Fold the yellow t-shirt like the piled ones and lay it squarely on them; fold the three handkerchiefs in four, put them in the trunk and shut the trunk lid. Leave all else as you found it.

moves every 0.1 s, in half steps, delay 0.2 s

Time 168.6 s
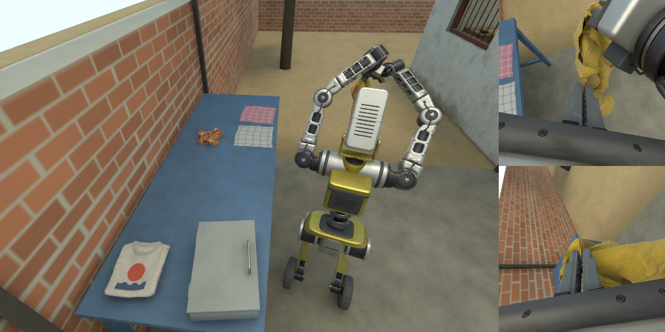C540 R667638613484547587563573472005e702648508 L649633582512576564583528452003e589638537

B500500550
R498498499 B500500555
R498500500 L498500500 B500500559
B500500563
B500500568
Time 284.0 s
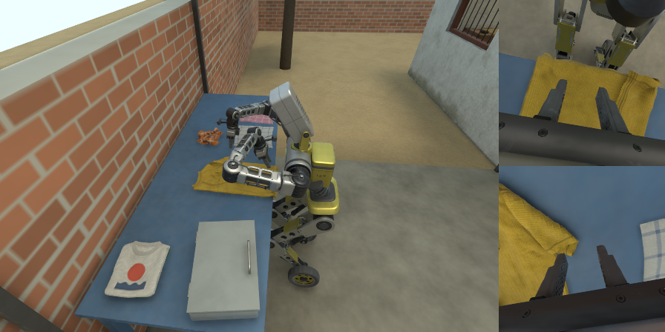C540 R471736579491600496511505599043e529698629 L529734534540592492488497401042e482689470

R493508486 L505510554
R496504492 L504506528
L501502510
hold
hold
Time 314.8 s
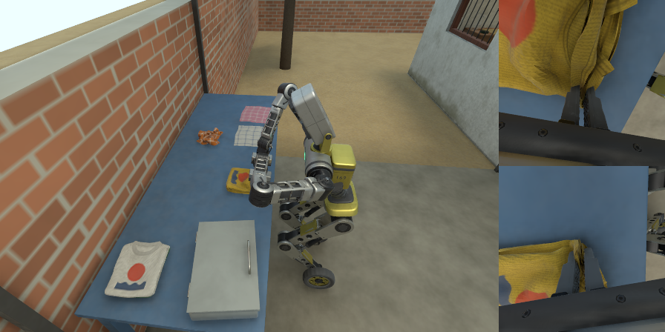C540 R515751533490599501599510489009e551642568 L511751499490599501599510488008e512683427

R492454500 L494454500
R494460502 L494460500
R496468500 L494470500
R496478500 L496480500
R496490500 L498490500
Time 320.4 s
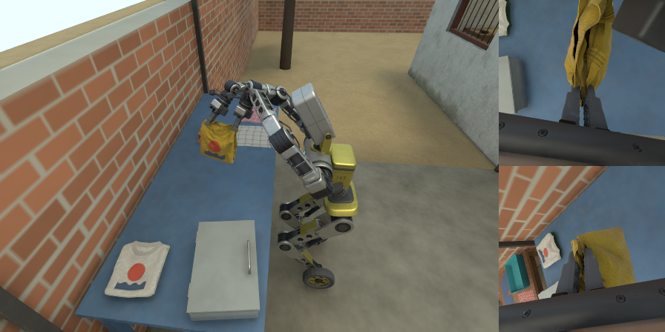C540 R449667527440572465524558578009e540653579 L482667517457589489529526592007e533645462

hold
hold
hold
hold
hold
hold
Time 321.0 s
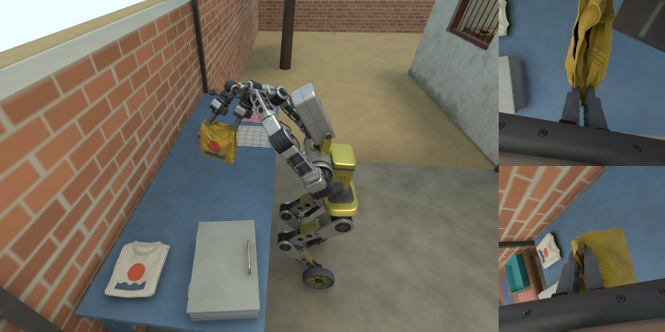C540 R449667527440572465524558578009e540653579 L482667517457589489529526592007e533645462

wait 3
B500500501
B500500505
B500500512
B500500519
B500500526
R500500498 L500498498500498500500 B500500532
B500500539
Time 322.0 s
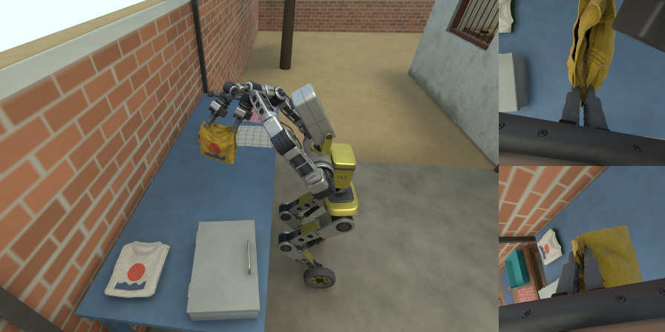C540 R448667521442572463521558579009e538653577 L482667512457589487525526593007e534645459

B500500545
R500500498 B500500551
B500500557
R500500498 B500500562
L502500498 B500500567
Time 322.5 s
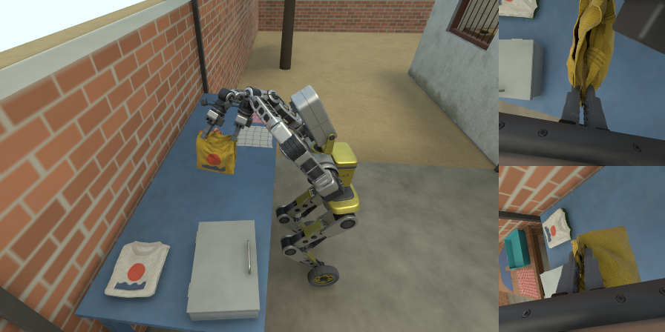C540 R448667496449572454508558581009e528653567 L483667492460589480508526596007e542645450

R500498498 B500500571
B500500574
L500500500 B500500577
B500500580
B500500582
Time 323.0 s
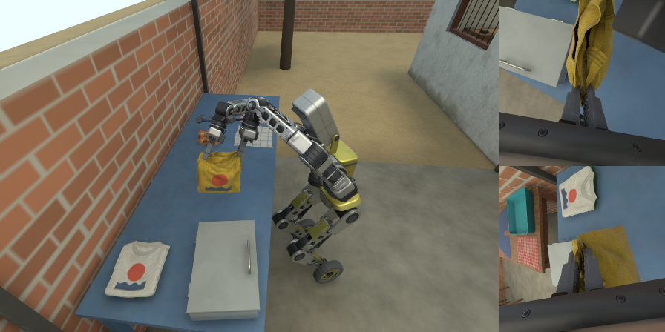C540 R456667456463572442486558581009e515653547 L491667463467589470483526595007e559644438

B500500584
B500500585
R501500498 B500500585
B500500584
R500500500 B500500583
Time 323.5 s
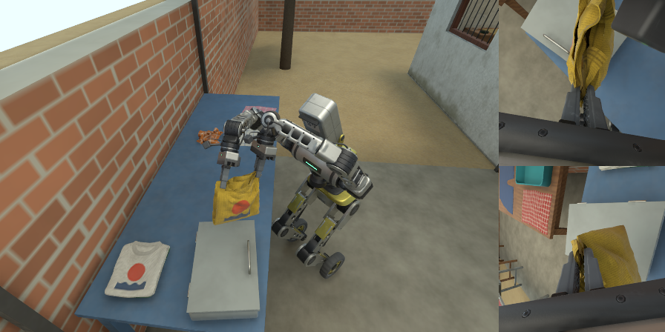C540 R479667414483572433462558572009e507653519 L510667431478589461454526585007e582645429

B500500582
B500500580
B500500578
B500500574
B500500570
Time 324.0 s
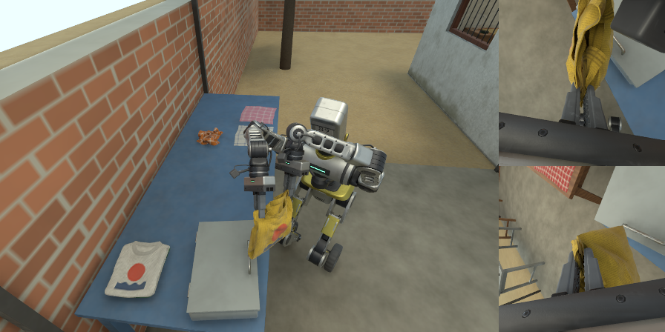C540 R514667382504572431442558557008e508653490 L538667408491589456431526567007e608645427

B500500566
B500500562
B500500557
R498498501 B500500551
B500500545
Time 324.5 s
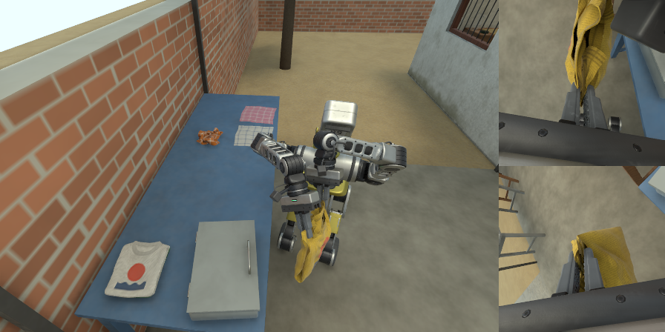C540 R548667365521572434429558541008e516653467 L565667396502589455416526548007e628645432

R498500500 B500500539
R498500500 B500500533
L498500500 B500500526
B500500519
R498500500 B500500512
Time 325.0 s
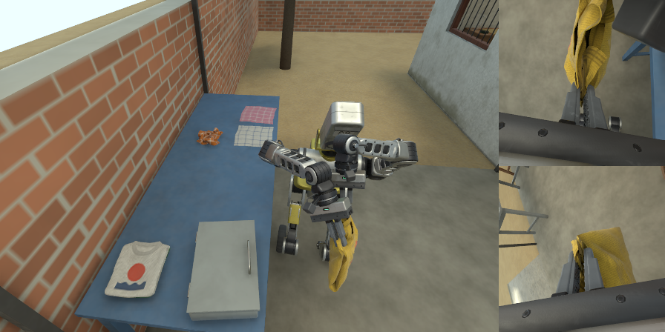C540 R570667359531572438424558529008e523653454 L582667392509589456410526534007e640645438

L498498500
R498500500 B504500501
B513500500
B523500500
B532500500
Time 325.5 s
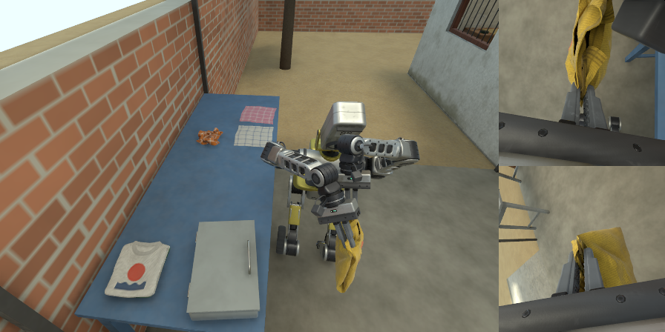C540 R574666357533572439423558527008e525653451 L585666391510589456409526532007e642645439

B541500500
B549500500
L500502498 B556500499
B561500499
B565500500
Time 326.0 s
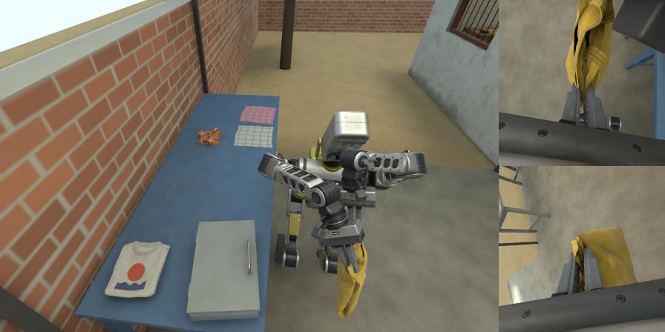C540 R570667336533572439423558527008e522653433 L582667370510589456409526532007e639645421

B567500500
B568499499
B568499499
B567500500
B565501500
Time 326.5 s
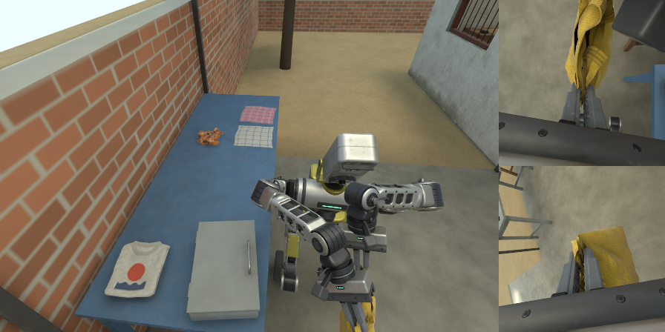C540 R563667301532572439423558527008e515653398 L575667335510589456409526532007e633645386

B560500500
B554500499
B547500499
L500498502500500500500 B540500500
B531500500
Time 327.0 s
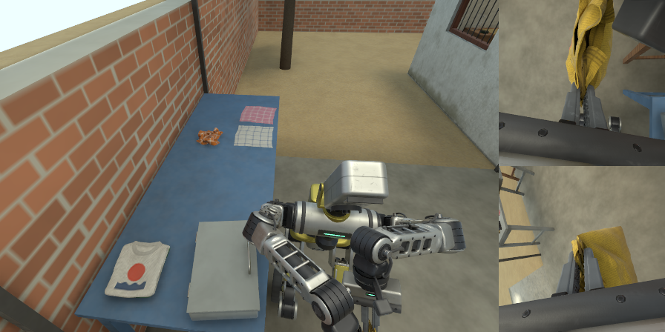C540 R557667269532572439423558527008e510653365 L569667302510590457409526532007e627645353

B521500500
B512500500
B504500499
B500500493
B499500485
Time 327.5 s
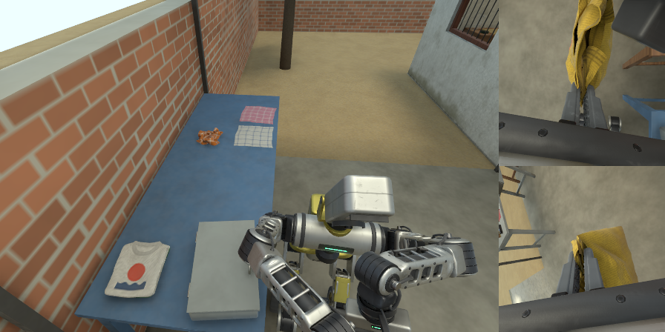C540 R555667256532572439423558527008e507653350 L567667290510590457409526532007e624645338

B500500477
R498500500 B500500469
R498500500 B500500461
B500500454
R498500500 L498500500 B501500447
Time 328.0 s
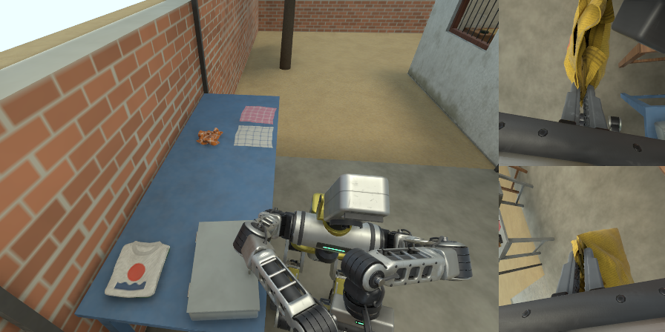C540 R543667259527572436425558533008e503653355 L558667292506590456412526539007e619645336

R498500500 B501500441
B500500435
B500500430
L499500503500502500500 B500500426
R498500501501502502500 B500500423
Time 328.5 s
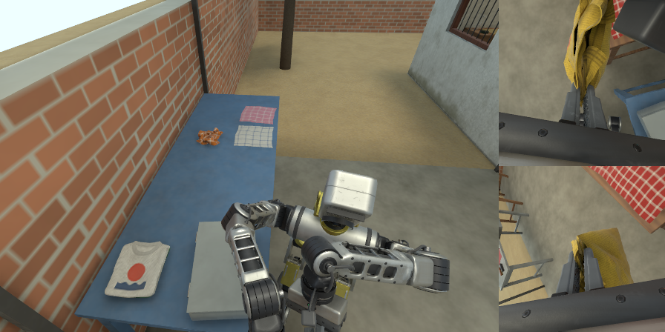C540 R512667271513572432434558549008e494653372 L533667299497590456422526557007e604645329

B500500420
B500500418
B500500417
B500500417
B500500417
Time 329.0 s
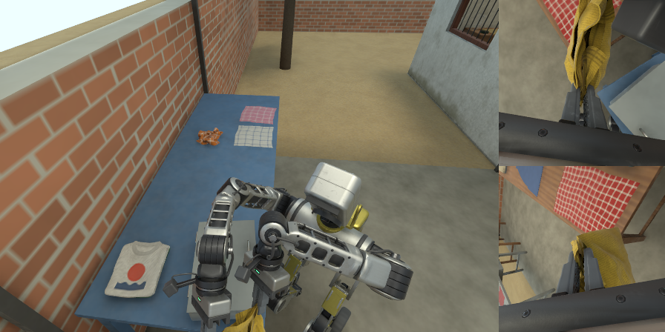C540 R475667298491572432452557566008e488653399 L504667318484590459443526578007e580645326

B500500419
B500500421
B500500425
B500500429
B500500433
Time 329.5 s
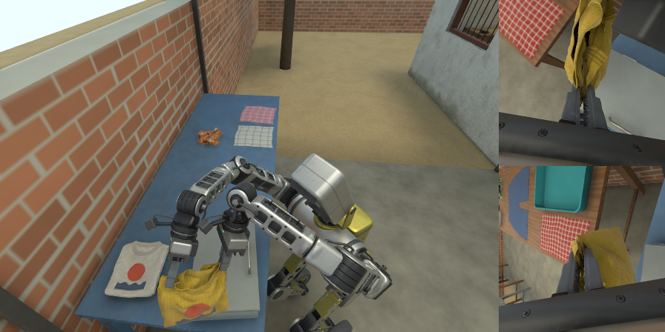C540 R447667335471572437474557578008e491653428 L481667346472590465469526592007e556645330

R501500498 B500500438
B500500445
L501498498 B500500451
B500500458
B500500466
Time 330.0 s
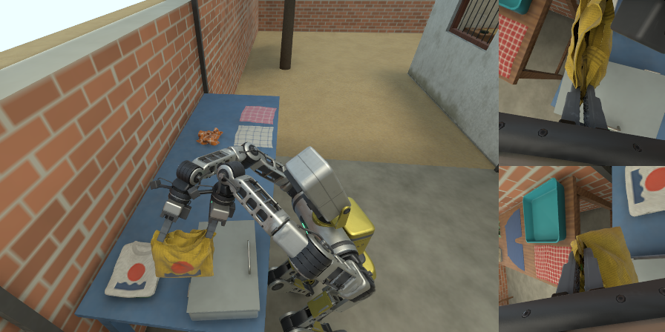C540 R435667367457572446493557582008e499653449 L470667371465590473492526596007e538645338

R501500498 B500500474
L501500498 B500500482
B500500490
R499500498 L500500498500500500500
hold
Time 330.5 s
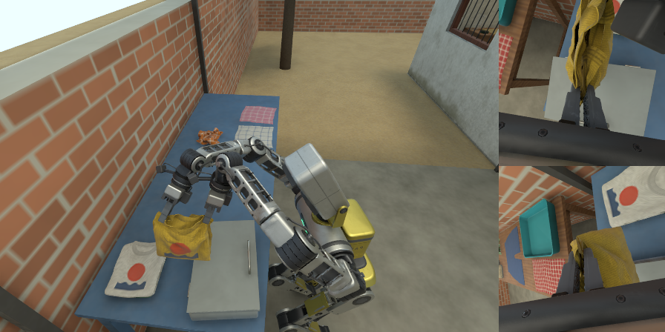C540 R431667383452572451501557582008e504653458 L467667382462590477502526597007e531645344

R500500498
hold
hold
hold
hold
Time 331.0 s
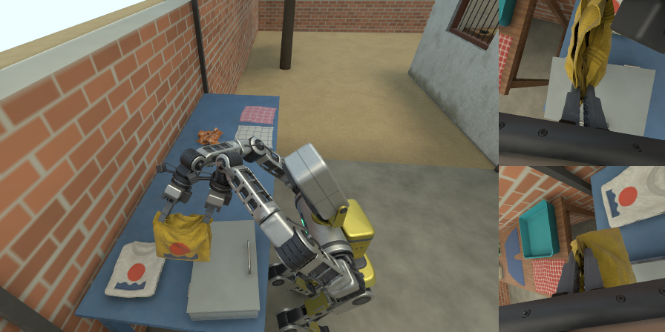C540 R431667383452572451502557582008e505653458 L467667382462590477502526597007e530645344

hold
hold
hold
hold
hold
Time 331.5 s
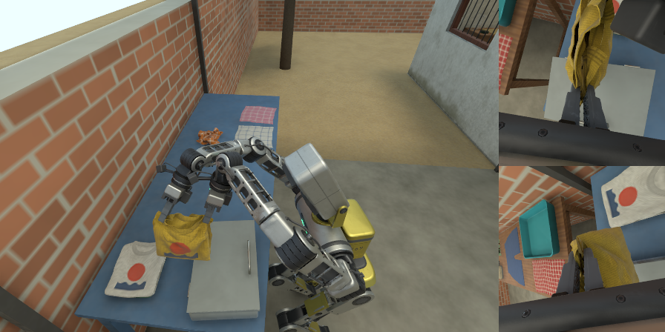C540 R431667383452572451502557582008e505653458 L467667382462590477502526597007e530645344

hold
hold
hold
hold
hold
hold
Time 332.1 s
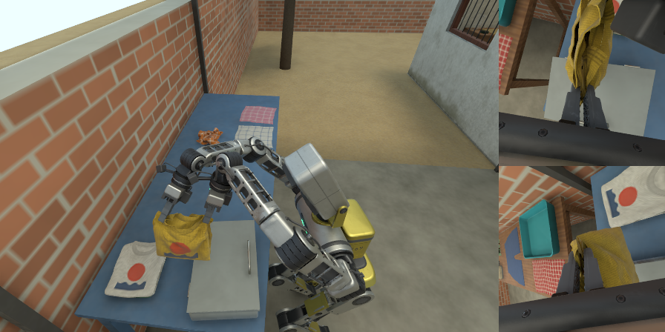C540 R431667383452572451502557582008e505653458 L467667382462590477502526597007e530645344

hold
hold
B507500500
B522500500
B536500500
B543500500
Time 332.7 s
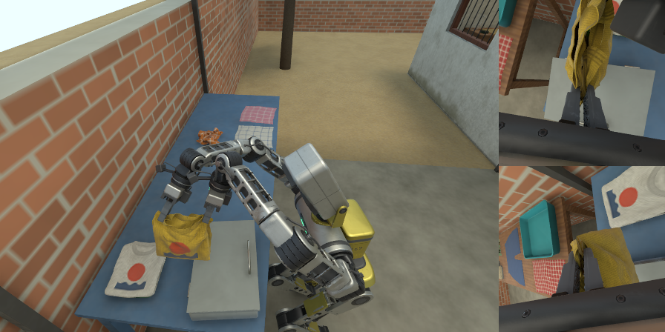C540 R430666383451572451501557582008e504653458 L465666382462589477502526597007e529645344

B539500500
B526500500
hold
hold
hold
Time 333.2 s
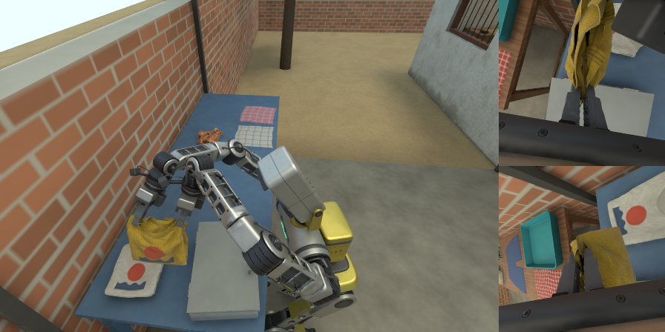C540 R411667380452573451502557582008e485653455 L446667379462590477502526597007e511645341

hold
hold
hold
hold
hold
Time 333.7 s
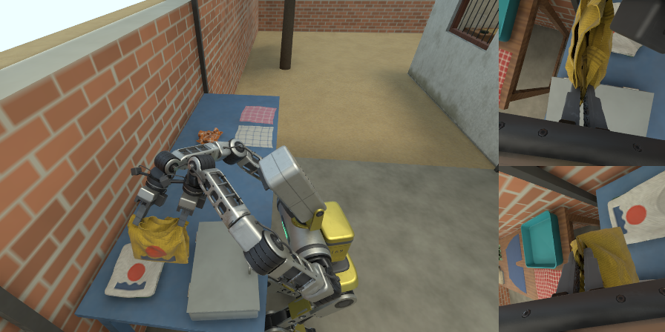C540 R412667380452572451501557582008e485653455 L448667380462590477502526597007e511645341

hold
R495500497498500500500 L495500497
R487502495494500501500 L487502495498500501500
R478506490491500502500 L478504490495500503500
R472506489489502503500 L474504489495500503500
R469508484489504503500 L468506486495502503500
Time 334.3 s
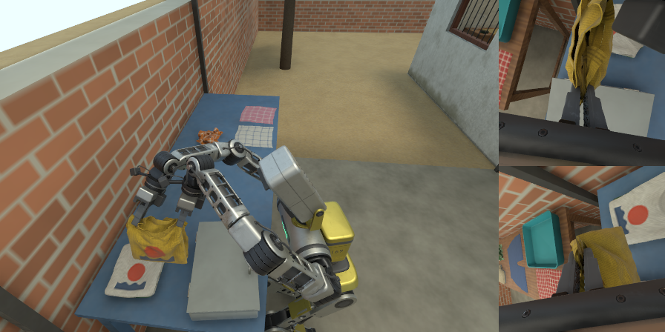C540 R411667379452571449501558581008e485654455 L446667379462589476501526596007e511645341

R467508484487504503500 L467510484495502503500
R465510483487504503500 L467512484495502503500
R464510485487504503500 L467512484495502503500
R466514486487504503500 L467512484495502503500
R468514486486504505500 L469512484495502505500
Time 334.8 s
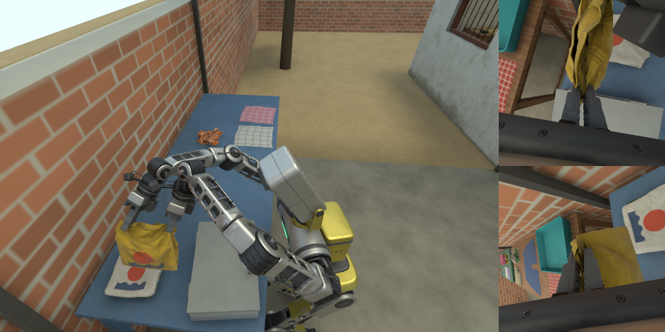C540 R402669376449564443502567574008e481659452 L438669375459587472502531595007e507648342

R470514489488504505500 L470514487495502503500
R472516487489504503500 L470514487495502503500
R472516487489504502500 L472516487495502503500
R472516489489504502500 L474518488495504503500e496506499
R474518489489504503500 L474518488497504503500e497504497
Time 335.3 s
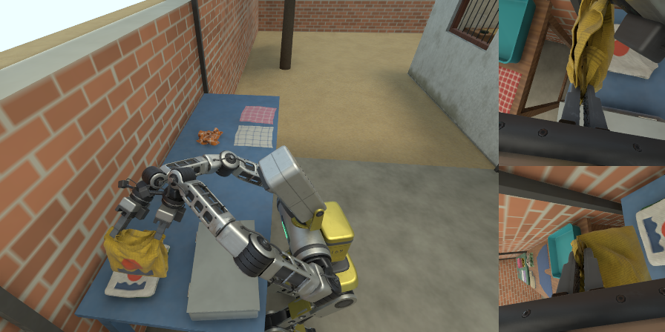C540 R394673372445556438501575566008e478664449 L429673371456585469502535594007e504651343

R476520490489506503500 L476520490497502503500
R476524490489506503500 L476522488495502503500
R476526490489504502500 L476524488
R476526490489504502500 L476526488498504501500
R476526490491506504500 L478528488497504503500
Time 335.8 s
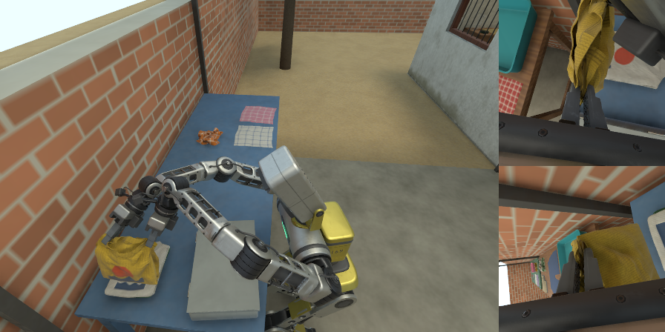C540 R387678369441548436502581559008e475670447 L422678368453582467503538592007e502653342

R478530490491506504500 L480530489495504503500
R480532491491506502500 L480530489
R479534493491506502500 L480532491498504501500
R481532493491506502500 L480532489497504503500
R483532494491504502500 L484532490498504501500
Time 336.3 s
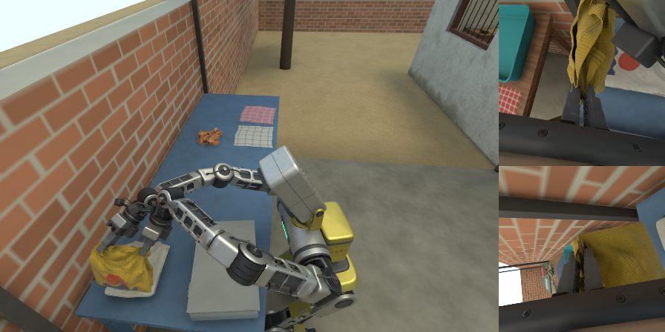C540 R381686366437542435503586552008e472676445 L416686365451580466505541591007e499657340

R485530494493504502500 L485530492496502501500
R488524497496504501500 L489524495498502501500
R492516498496504501500 L493516496
R496508499 L497506497500502500500
hold
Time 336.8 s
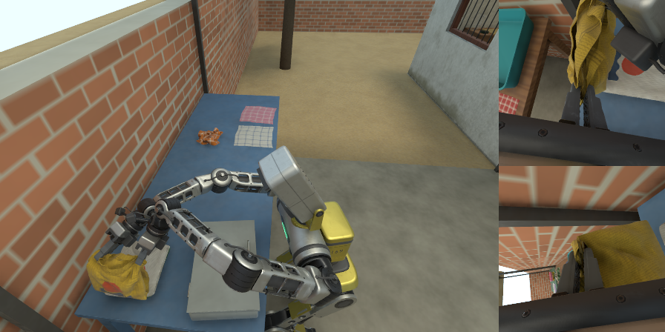C540 R377694365434537435504589546008e471681444 L412694362449579465507544590007e497661338

R500498500500500500500
hold
hold
hold
hold
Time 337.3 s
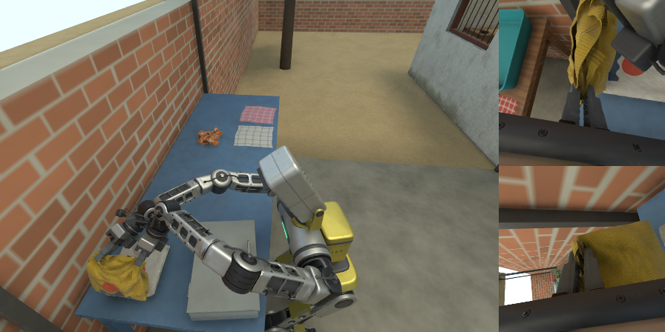C540 R376695365433536435504589545008e471682444 L411695362449579466507544590007e496661337

L502498500
L504498501
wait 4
R502506500 L502506500
R504512501500500500500 L504514501e503496497
R505518503502500500500 L507520504
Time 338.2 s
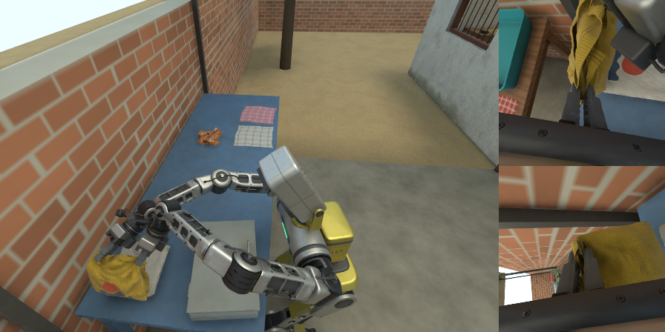C540 R376695365433536435504589545008e471682444 L412695362449579466507544590007e497661337

R507524506 L509524504500500500500
R506528510504500499500 L506526508502500500500
R503528511 L503526511
R500524516504500499500 L502524517504500499500
R499520520506500499500 L499520520
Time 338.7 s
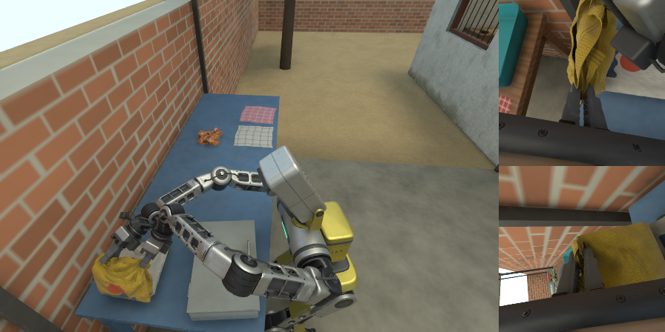C540 R378701366433538436504588548008e470681447 L413701363448579466507543590007e497661335

R496518526509498498500 L498518526504500499500
R495516530509496498500 L496516532504498499500
R494518532509496498500 L493516535504498499500
R492516531509498498500 L494516534504498499500
R493516527509498498500 L494516532504500501500
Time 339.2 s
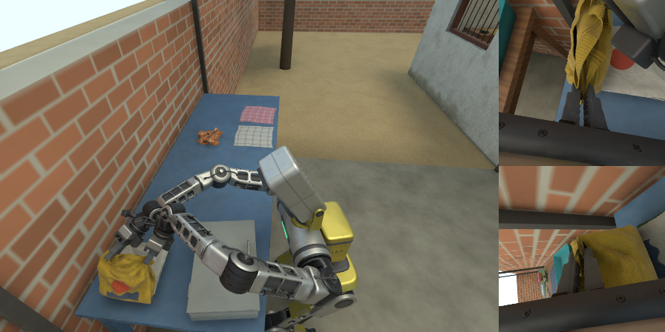C540 R377707373435543437504584554008e470682452 L413706370449581469506539592007e495664338

R495516528509498498500 L495516530504500501500
R495518530509498498500 L495518530506500499500e495508521
R493518527509498498500 L495518530506498499500
R494518525509498498500 L495518528504498499500
R493518527511496498500 L495518528507500498500
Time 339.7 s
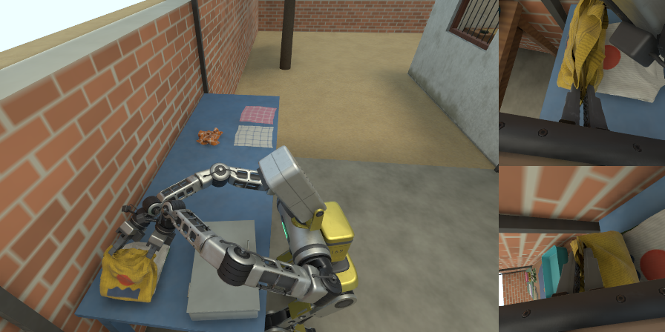C540 R376711380437549440504579561008e469684456 L411711379450582472505535594007e492667345

R493518527511496498500 L495518528507500498500
R494520525511498498500 L495518528506500499500
R496522524509498498500 L496520526506498499500
R494522523509498498500 L494522525509498498500
R494522525509498498500 L494522525509500498500
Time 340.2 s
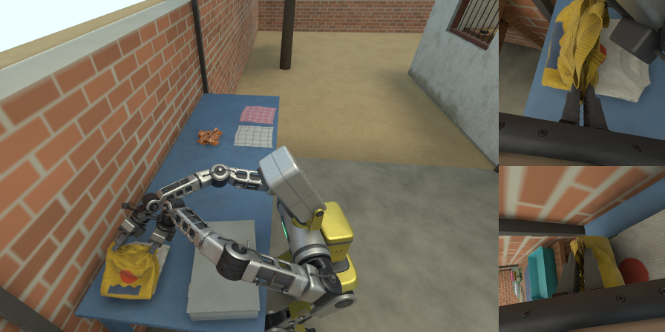C540 R374716388440556443503573568008e468686457 L410716386451584476504530595007e490671350

R494522523511498498500 L496522526509500498500
R494524523511498498500 L496522524509498496500
R494524523509498498500 L494524523511498497500
R494524523509498496500 L494524523511500497500
R495524521509496496500 L494524523511500497500
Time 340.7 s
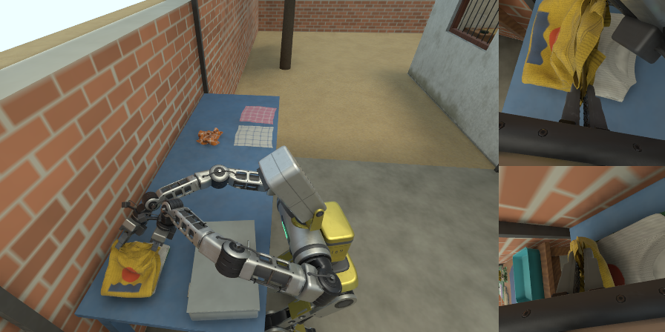C540 R373723394442561447503567574008e468689458 L408722393454587482503521598007e488676355

R496526517509496498500 L495526521511500497500
R495528519509498498500 L495528519509500498500
R495526519509498498500 L496526517509498498500
R496528516509498498500 L498528518509498496500
R497528514507498498500 L496528517509500496500
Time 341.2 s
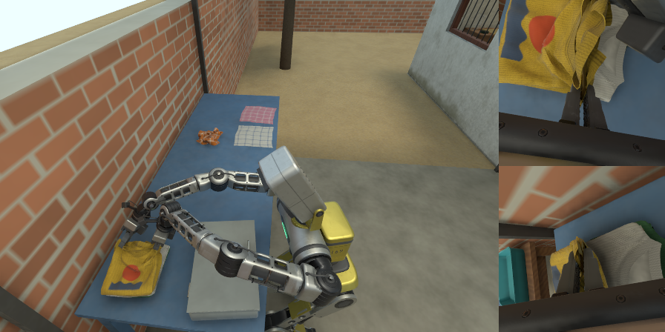C540 R371729400445567450503561579008e467692457 L407729398457590490503512599007e487682358

R497528514507498498500 L496530516509500498500
R497530514507498498500 L497530514509500498500
R497532512507498498500 L497530514507500498500e500514508
R495530511506500499500 L497528512507500498500
R498526510504500499500 L498526510506500499500
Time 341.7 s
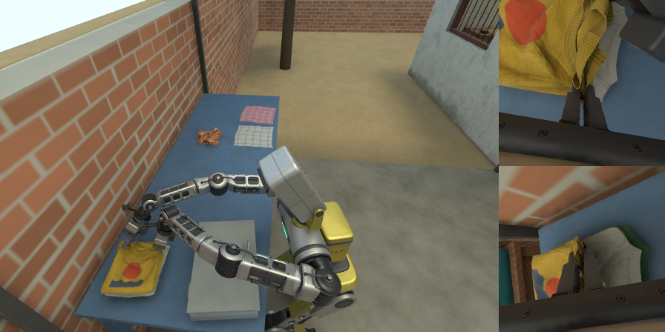C540 R371737403448571453502556583008e467696455 L406737402460591497503504600007e486688360

R498520508504498499500 L497520505504500499500
R499516504 L497514503504500499500
L499508504502500499500
L500504500
hold
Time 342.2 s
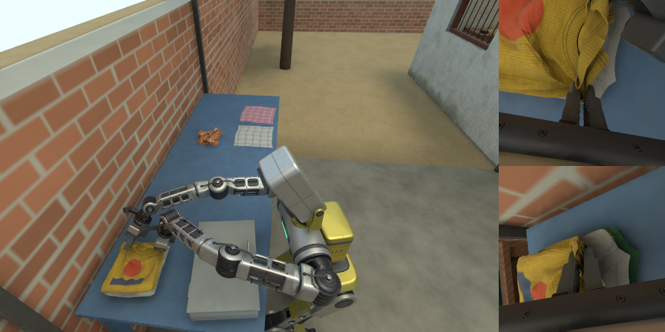C540 R370743405449573455502553585008e467700452 L405743404461592501502500600007e486691362

hold
hold
hold
hold
hold
hold
hold
L500500500
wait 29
R499502504 L499502504
R500504508 L500502508
R500504510 L502502511502500499500
